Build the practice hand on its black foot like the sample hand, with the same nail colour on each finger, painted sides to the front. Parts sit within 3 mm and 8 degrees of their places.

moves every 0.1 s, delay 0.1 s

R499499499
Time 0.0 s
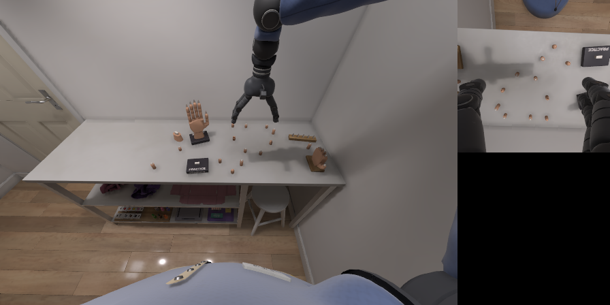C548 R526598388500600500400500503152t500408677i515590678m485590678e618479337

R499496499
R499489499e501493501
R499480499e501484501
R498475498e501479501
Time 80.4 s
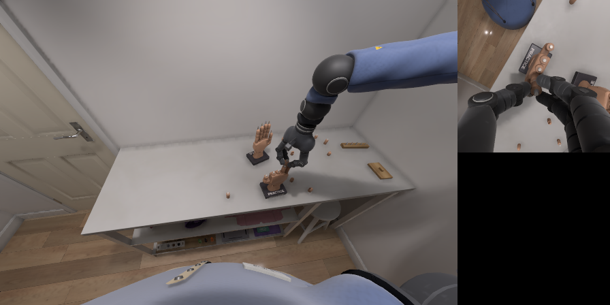C548 R561628352498600501438498578007t500485677i515513678m485514678e660509318

R498501499
R499501499
R499501499
R499501499e500501499
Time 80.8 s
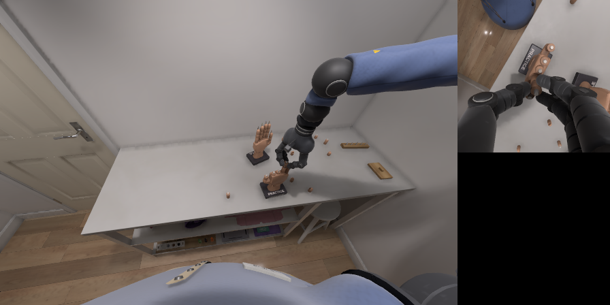C548 R561629352498600502438497578007t500485677i515513678m485514678e660510319

R499501499
R499501499
hold
hold
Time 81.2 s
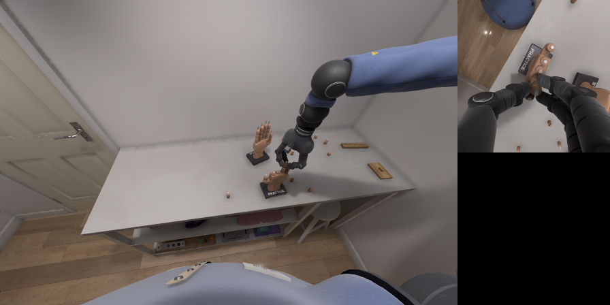C548 R561630352498600502438497578007t500485677i515513678m485514678e660509319

hold
R498501499t500504499i500497499
R498502499t500503499
Ri500498499
R499500499t500502499m500497499
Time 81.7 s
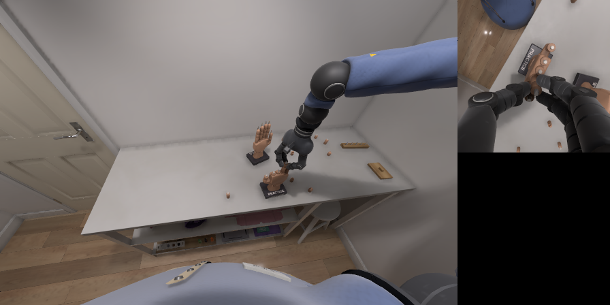C548 R561631352498600502438497578007t500485677i515513678m485514678e659510319

Rt500501500i500499500m500499500
Rt500499500i500501500m500501500
Rt500498500i500502500m500503500
Rt500496500i500504500m500504500
Rt500496500i500505500m500505500
Rt500495500i500506500m500505500
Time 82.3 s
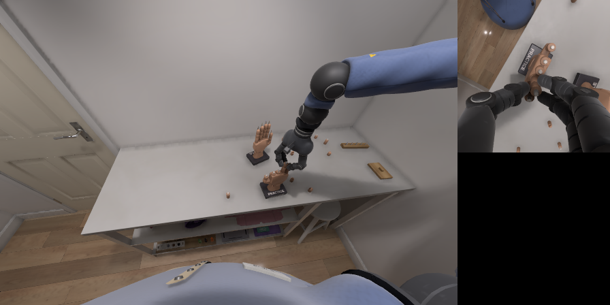C548 R561631353498600501438497578014t500481677i515517678m485518679e660510319

Rt500497500m500503500
Ri500502500m500501500
hold
R499497499t500499500i500501500m500501500
R499490499
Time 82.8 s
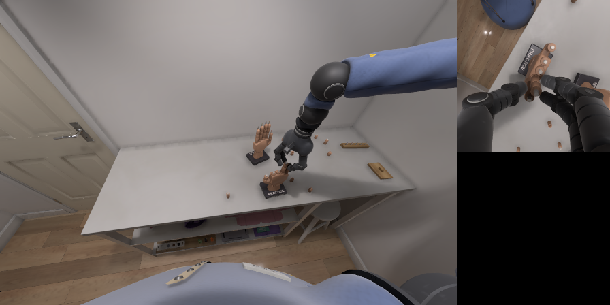C548 R561631352498600502438497578021t500478677i515521678m485521679e660510319

R499481500
R502473502
R505470505e505486485
R511478509
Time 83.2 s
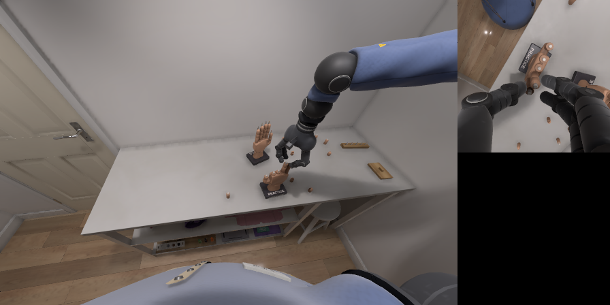C548 R562623353498600502438497578022t500477677i515521678m485522679e661505315

R516488513
R522496519
R527498523500499499500
R533499527
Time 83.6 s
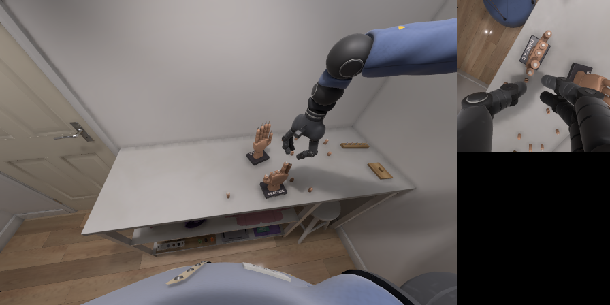C548 R571618361497600501437497578022t500477677i515521678m485522679e666506310

R538499531e512506486
R542499535
R546497539
R549498541500499499500
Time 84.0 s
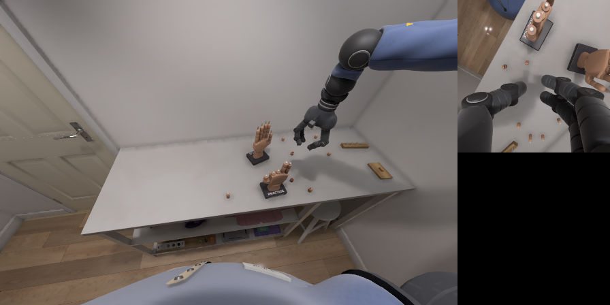C548 R589618376498600501437498578022t500477677i515521678m485522679e670509305

R551499542e502504499
R551499543e499501502
R551497543e497502506
R550498542501500498500e494503511
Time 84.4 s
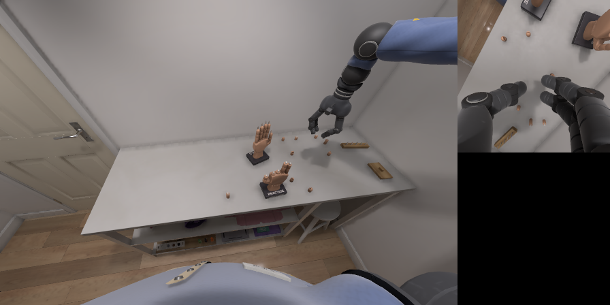C548 R612618395497600500436499577022t500477677i515521678m485522679e669510305

R551500543e491503515
R551508543501499498500e489507520
R551517543e486510525
R548530541e485517528
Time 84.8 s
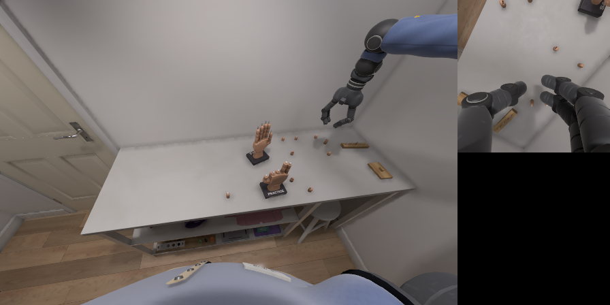C548 R635621415498600499435499576022t500477677i515521678m485522679e665512314

R544541537e484525531
R539550532502499498500e484532532
R533555528e483535531
R527556524e482538530
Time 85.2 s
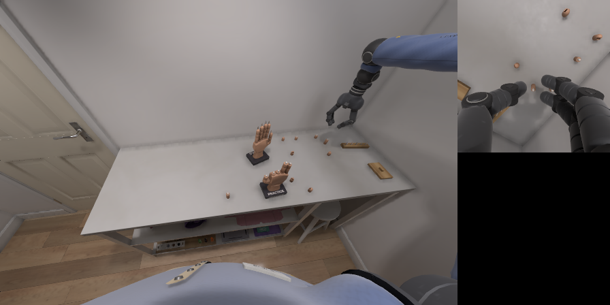C548 R654641430498600499435500576022t500477677i515522678m485522679e657524327

R522554519e482543529
R517549515e486550523
R511540511e490548516
R506529505e493537510
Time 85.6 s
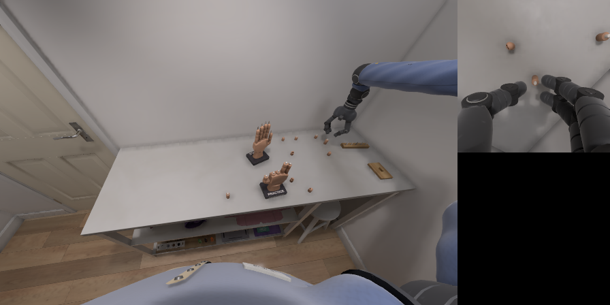C548 R664665438498600499435500576022t500477677i515522678m485522679e652542335

R501517501501500499500
R499506499
R498499500501500499500
hold
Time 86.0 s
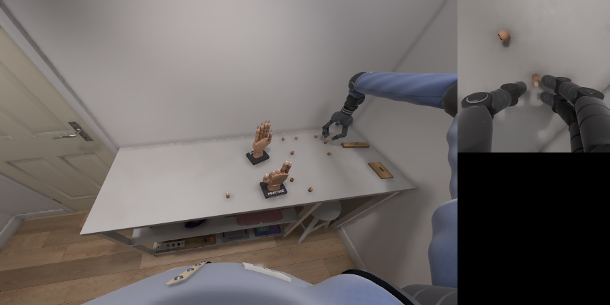C548 R665670440499600500435500576022t500477677i515522678m485522679e651545336

hold
R499502499
R498507499
R498513498
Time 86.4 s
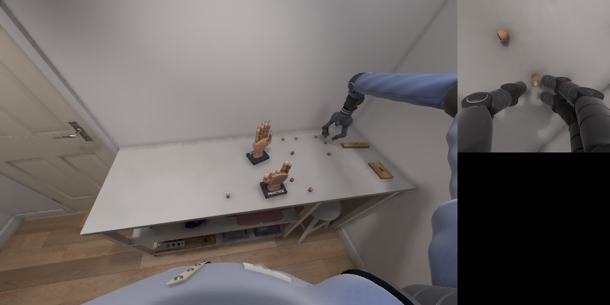C548 R665672440499600500435500576022t500477677i515522678m485522679e651546337

R498516498
R499514498
R499509499t500505500i500495500m500495500
Rt500506500i500494500m500494500
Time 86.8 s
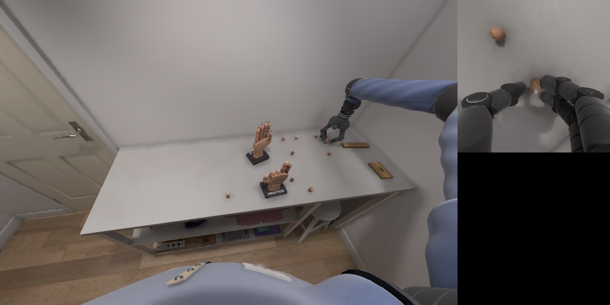C548 R665679440499600500435500576022t500477677i515521678m485522679e650551337

Rt500506500i500494500m500494500
Rt500506499i500494499m500494499
Rt500506500i500494500m500494500
Rt500501500i500499500m500497500
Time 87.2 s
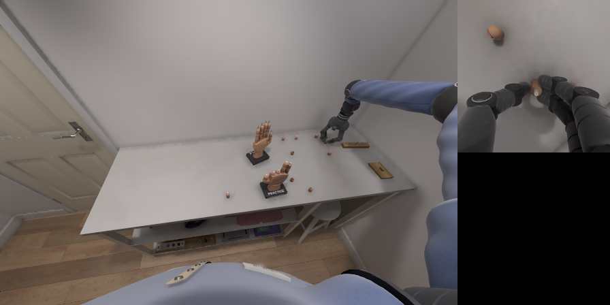C548 R665679440499600500435500576008t500484677i515515678m485515678e650551337

Rt500503499i500498499m500497499
Rt500505497i500497498m500497498
Rt500507497i500496498m500495498
Rt500506498i500496499
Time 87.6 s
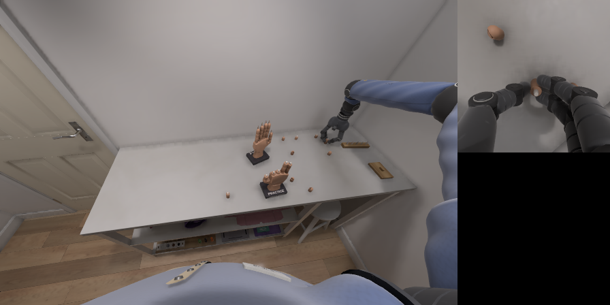C548 R665679440499600500435500576007t500485677i515514678m485514679e650551337

hold
R498492498
R496484497
R492472493
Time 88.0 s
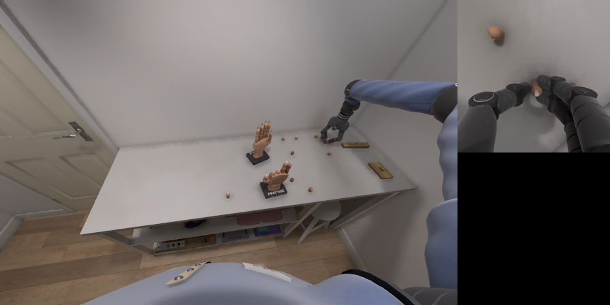C548 R665678440499600500435500576006t500485677i515513678m485514679e651549336

R489460489
R483445485e510469488
R477436482
R470431478
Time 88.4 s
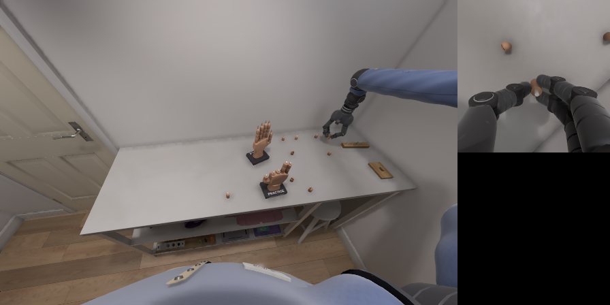C548 R659659435500600501435499576006t500485677i515513678m485514679e659535327

R466431473e511467480
R460430468498501501500
R454432464
R448440460
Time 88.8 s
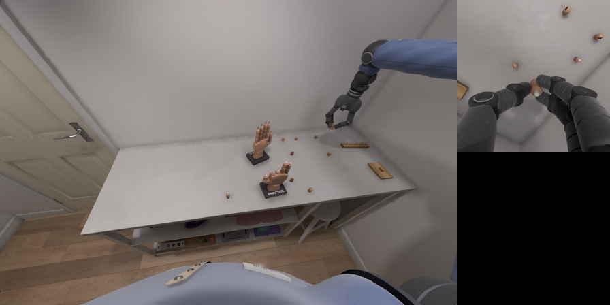C548 R646632425500600501435499576006t500485677i515513678m485514679e664524318

R445452458e505478484
R444466457e502478487
R443478457498501501500e500481490
R443489456e496473491
